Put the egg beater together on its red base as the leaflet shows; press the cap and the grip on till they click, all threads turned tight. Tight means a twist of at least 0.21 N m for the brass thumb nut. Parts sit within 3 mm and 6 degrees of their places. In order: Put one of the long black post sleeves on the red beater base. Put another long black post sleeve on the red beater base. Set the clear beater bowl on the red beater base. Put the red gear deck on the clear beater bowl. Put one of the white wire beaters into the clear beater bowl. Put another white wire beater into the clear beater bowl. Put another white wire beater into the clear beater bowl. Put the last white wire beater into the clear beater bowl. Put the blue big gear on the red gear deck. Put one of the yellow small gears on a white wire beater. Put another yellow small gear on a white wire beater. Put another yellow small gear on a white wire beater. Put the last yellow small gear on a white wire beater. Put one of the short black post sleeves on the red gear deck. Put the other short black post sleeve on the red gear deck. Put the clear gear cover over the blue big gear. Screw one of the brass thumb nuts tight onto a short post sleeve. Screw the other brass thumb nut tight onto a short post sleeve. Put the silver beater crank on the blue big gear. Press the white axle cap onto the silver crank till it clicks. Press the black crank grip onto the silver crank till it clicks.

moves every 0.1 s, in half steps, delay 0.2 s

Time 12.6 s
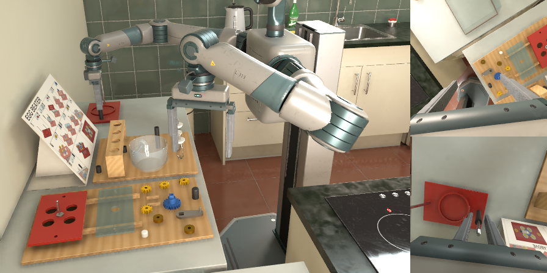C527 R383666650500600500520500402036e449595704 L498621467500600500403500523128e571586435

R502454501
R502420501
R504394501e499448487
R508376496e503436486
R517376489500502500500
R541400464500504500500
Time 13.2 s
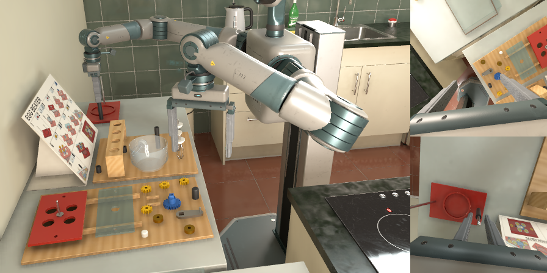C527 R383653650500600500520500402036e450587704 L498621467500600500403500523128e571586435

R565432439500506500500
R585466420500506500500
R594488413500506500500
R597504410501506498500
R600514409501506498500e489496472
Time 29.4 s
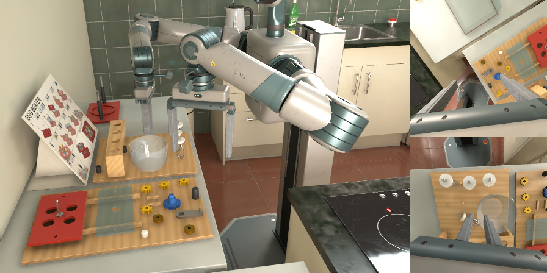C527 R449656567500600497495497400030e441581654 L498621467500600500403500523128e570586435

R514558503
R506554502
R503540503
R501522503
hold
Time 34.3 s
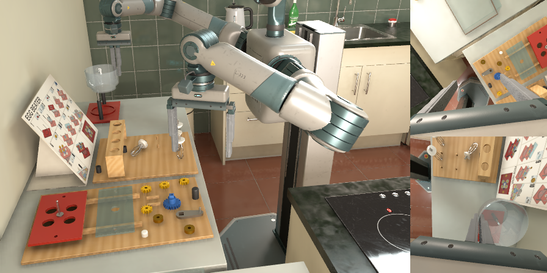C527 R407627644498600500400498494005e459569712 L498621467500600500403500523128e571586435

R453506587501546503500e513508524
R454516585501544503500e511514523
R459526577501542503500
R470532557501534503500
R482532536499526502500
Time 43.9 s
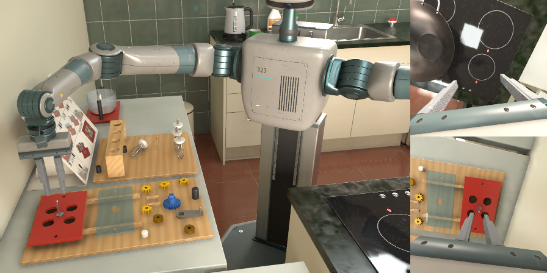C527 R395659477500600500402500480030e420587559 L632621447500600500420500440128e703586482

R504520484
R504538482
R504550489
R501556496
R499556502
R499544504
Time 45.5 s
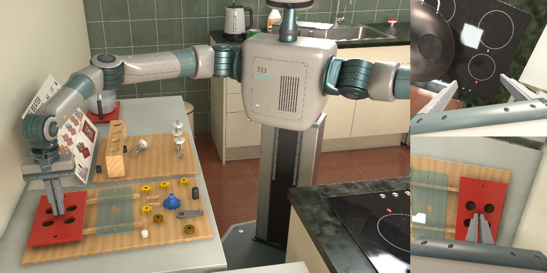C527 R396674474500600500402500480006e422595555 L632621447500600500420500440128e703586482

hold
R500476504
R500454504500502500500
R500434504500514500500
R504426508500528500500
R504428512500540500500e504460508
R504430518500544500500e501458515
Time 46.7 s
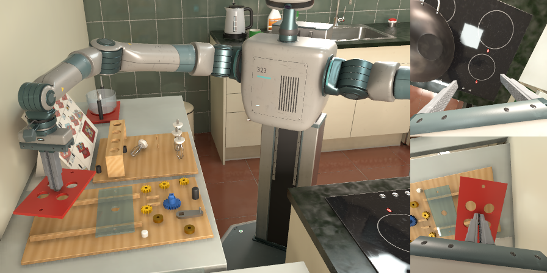C527 R397650479500600500403500524006e420582561 L632621447500600500420500440128e703586482

R509440533500546500500
R508442535500546500500
R508442537500546500500
R509444540500548500500
R509444540500548500500
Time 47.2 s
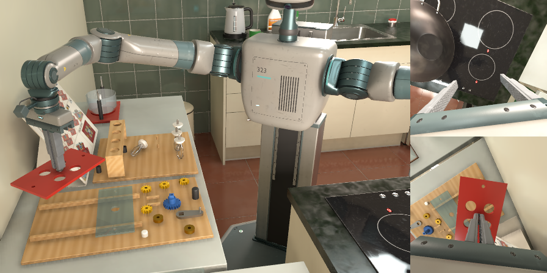C527 R399638486500600500417500556006e419576568 L632621447500600500420500440128e703586482

R511444540500546500500
R511444540500546500500
R510446542500546500500e500468534
R510446542500546500500
R509448544500546500500
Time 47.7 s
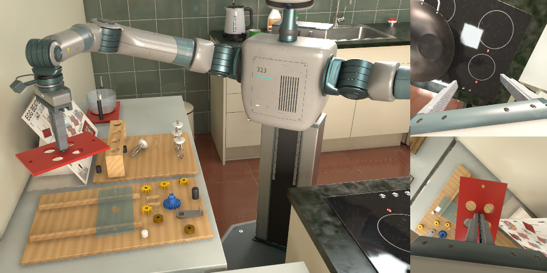C527 R401628493500600500439500579006e417570577 L632621447500600500420500440128e703586482

R511448545500546500500
R511450545500546500500
R511450547500546500500
R512452547500546500500
R512452549498546499500
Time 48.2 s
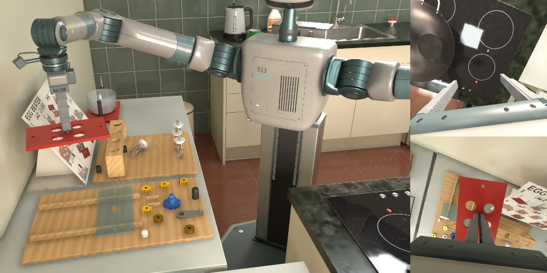C527 R403617503499600500473500596006e417564585 L632621447500600500420500440128e703586482

R513456552500546500500
R513460552501544498500
R512472543501536498500
R509482533500528500500
R505492521500516500500
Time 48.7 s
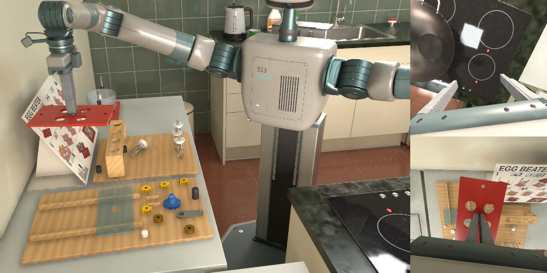C527 R405609513500600500504500600006e417561595 L632621447500600500420500440128e703586482

R502494511
hold
hold
hold
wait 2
R503496503
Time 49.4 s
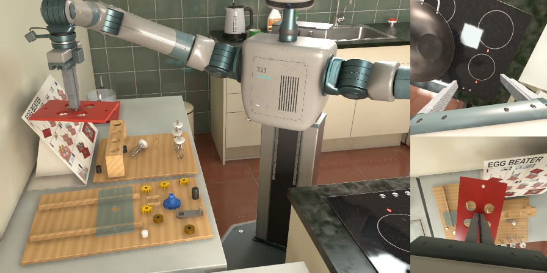C527 R406609515500600500509500600006e416561597 L632621447500600500420500440128e703586482

hold
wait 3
B500500494
B499500483
R499496504 B499501470
B499501458
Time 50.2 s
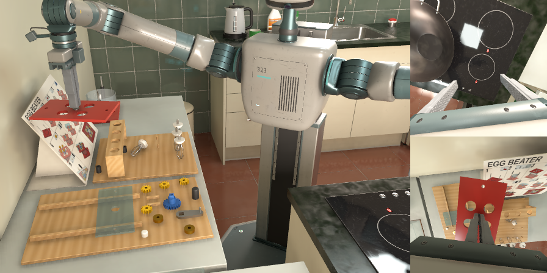C527 R405609517500600500511500599006e417561601 L630621446500600500419500441128e700586480

B498501448
B498502439
B498502432
B498502427
B497502425
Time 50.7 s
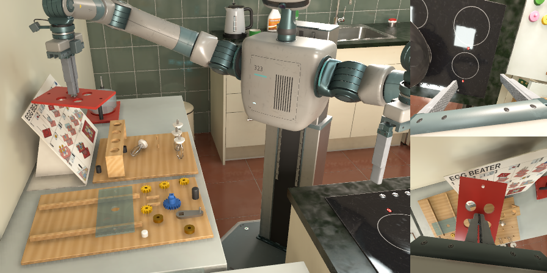C527 R394609551500600500529500596006e423561634 L603621439500600500410500457128e675586457

B497502424
B498502425
B498502428
B498501434
B498501442
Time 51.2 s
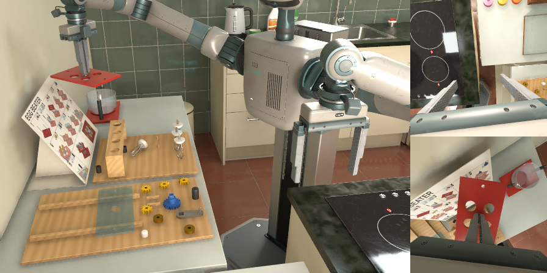C527 R391609605500600500555500584006e442561676 L560621439500600500401500484128e634586435

B498501451
B499501461
B499501473
B500501486
hold
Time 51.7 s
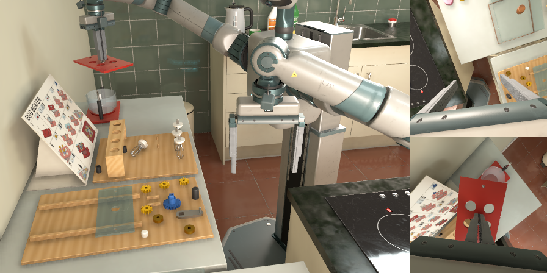C527 R398609640500600500570500572006e459561698 L531621445500600500400500503128e607586428

hold
hold
hold
hold
R502514501
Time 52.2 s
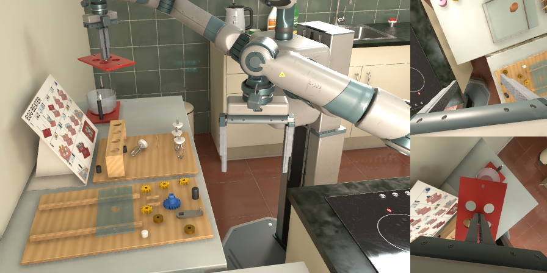C527 R398609642500600500571500571006e459561699 L529621445500600500400500505128e606586428

R502534501
R502556501
R502568501
R504574501
R504574501
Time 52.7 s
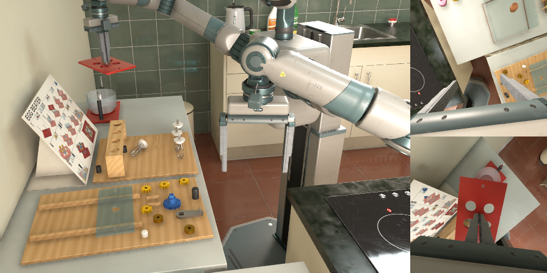C527 R398617642500600500571500571006e459565701 L529621445500600500400500505128e606586428

R504576501
R501574503
R496562505500506500500e495520502
R490546509500514500500
R480524514500526500500
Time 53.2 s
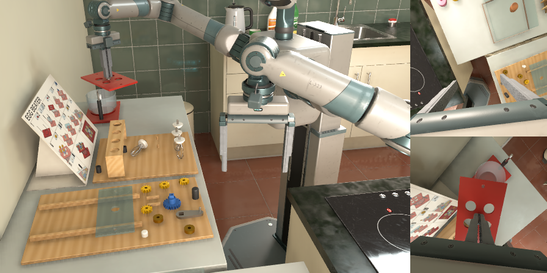C527 R398632642500600500571500570006e458572703 L529621446500600500400500505128e606586428

R472508519499536502500
R465498521499542502500
R464494523499542502500
R464494523500542500500
R465494521500542500500
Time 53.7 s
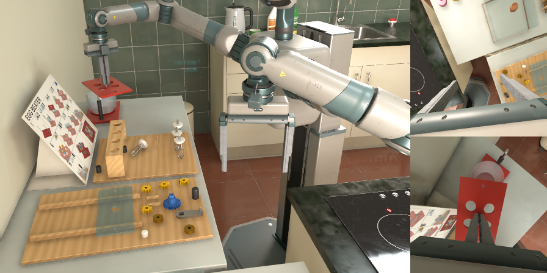C527 R393637646500600500585500553006e457573702 L529621446500600500400500505128e606586428

R465494521500542500500
R467494520499540502500
R474496518501534503500
R482496515501524503500
R491496507500514500500
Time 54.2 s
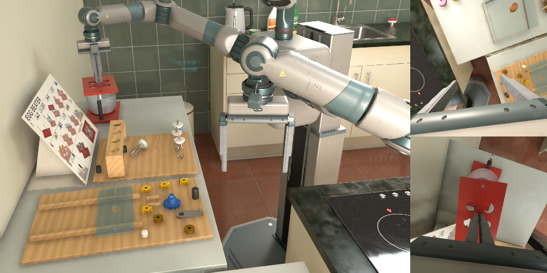C527 R385636650500600499597500524006e455573699 L529621446500600500400500505128e606586428

R497496503500506500500
hold
R502496501
hold
hold
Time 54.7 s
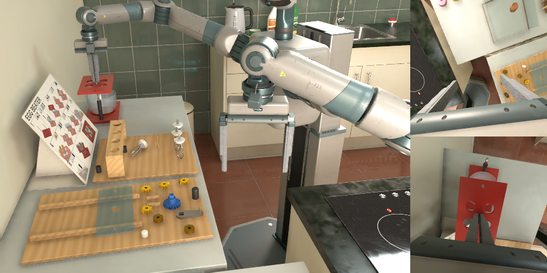C527 R383636651500600500599500516006e454573699 L529621446500600500400500505128e606586428

R500496517
R497498537
R493500566e512502519
R490500586
R487500593
R489502588
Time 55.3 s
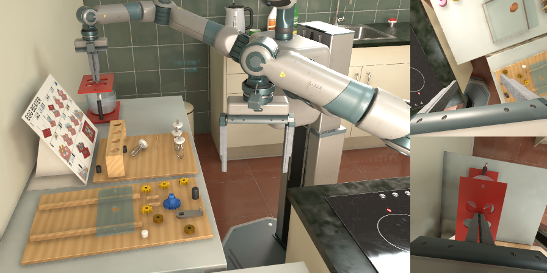C527 R381637658500600500599500516006e456574702 L529621445500600500400500505128e606586428

R492512561
R496520533
R500524511
R503522503
R504514501
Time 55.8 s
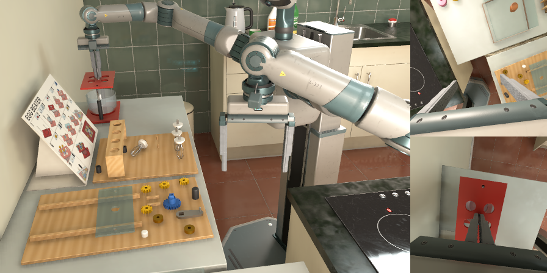C527 R379640672500600500599500516006e458577706 L529621446500600500400500505128e606586428

hold
hold
R503496499
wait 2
R502516501
R502536501
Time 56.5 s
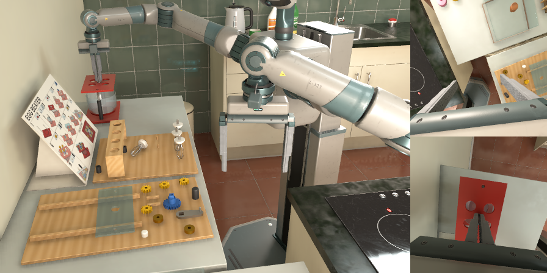C527 R379643672500600500599500516006e458578706 L529621446500600500400500505128e606586428

R503550503
R504550501
R504540501
R502526501
R503514499
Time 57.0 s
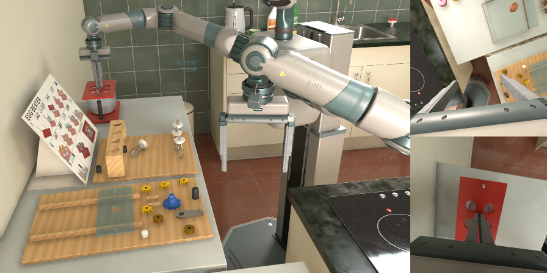C527 R379652673500600500599500516006e458581707 L529621446500600500400500505128e606586428

R503504497
hold
R503500499500502500525
hold
hold
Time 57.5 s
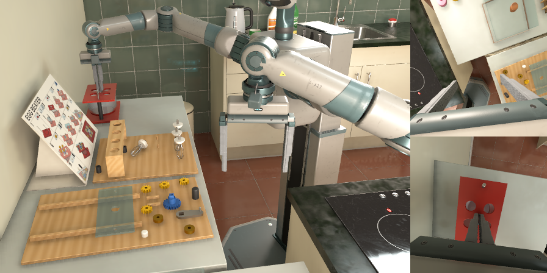C527 R379654672500600499599500515031e458582707 L529621446500600500400500505128e606586428

hold
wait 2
R502476501
R504450500
R506414496500496500500
R515396488500492500494e504454489
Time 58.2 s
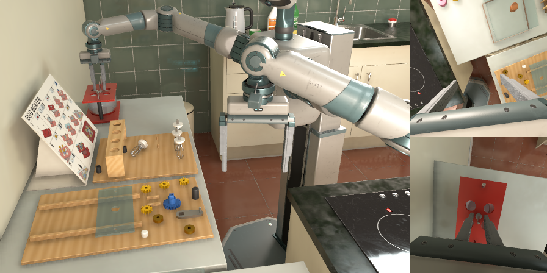C527 R379651672500600500599500515031e458581707 L529621446500600500400500505128e606586428

R540410461500482500500
R569440434502474501500
R591472414500466500500
R599488406500464500500
R601500405501462498500
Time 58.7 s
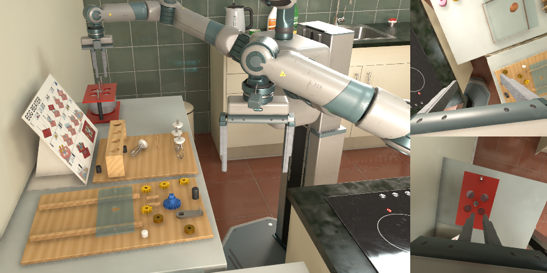C527 R389636663499600500596501529025e461574709 L529621446500600500400500505128e606586428

R602504403499462497500e503490499
R602508401499462497500
R602510401498462499500
R602512401498462499500
R602514401499462497500
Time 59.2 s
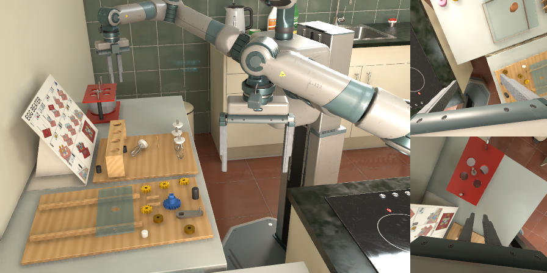C527 R410636642499600500584501554025e462573709 L529621446500600500400500505128e606586428

R602516401499462497500e476482461
R602518401499462497500e473478452
R602518401499462497500e471476447
R602518401499462497500e466478436
R600518403498462499500e463478427
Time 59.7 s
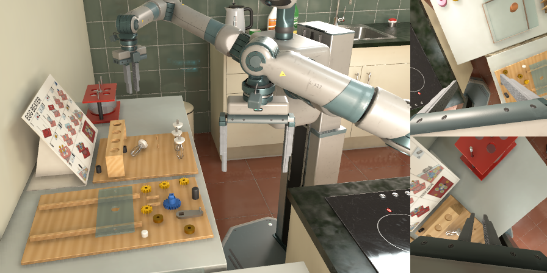C527 R431640621499600501566500575025e458569702 L529621445500600500400500505128e606586428

R600520403498462499500e462478418
R602522403499462497500e461476409
R602522403499462497500
R602524403499462497500
R600526403499462497500
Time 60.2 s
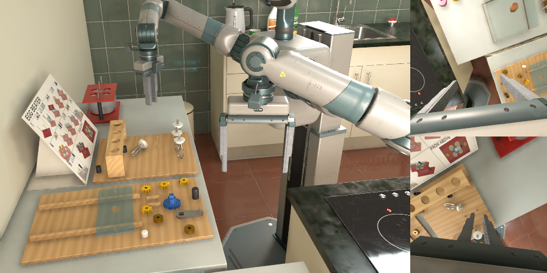C527 R452644600499600501542500591025e450563683 L529621445500600500400500505128e606586428

R599528406499462497500e468488373
R593528411496464499500e477490372
R578526427496470499500
R560520447498478499500
R534512472
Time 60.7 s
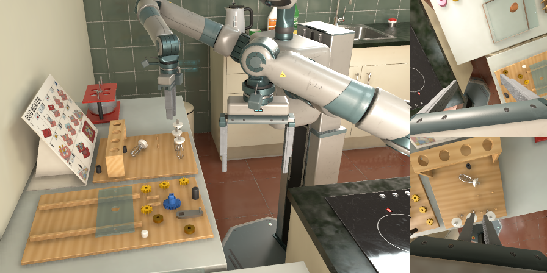C527 R472650580499600500516500599025e444560657 L529621445500600500400500505128e606586428

hold
hold
hold
hold
R502498501
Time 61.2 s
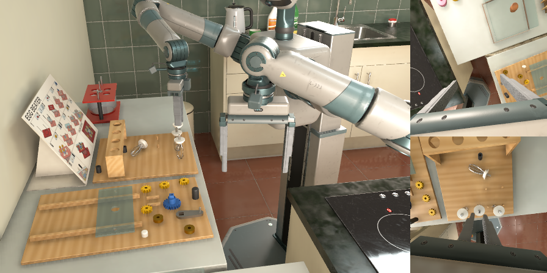C527 R476652576500600500511500599025e443560651 L529621445500600500400500505128e606586428

R497504503
R490514505
R485526507
R487536506
R494538504
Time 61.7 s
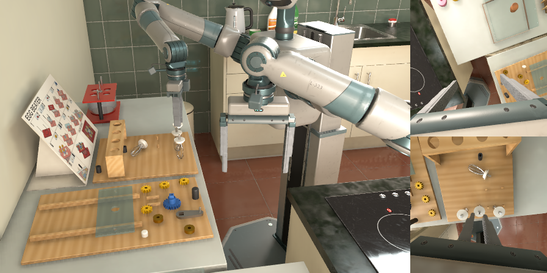C527 R474655576500600500511500599025e442562651 L529621445500600500400500504128e606586428

R499532504
R501520503
R501508503498500499500
R501502503
hold
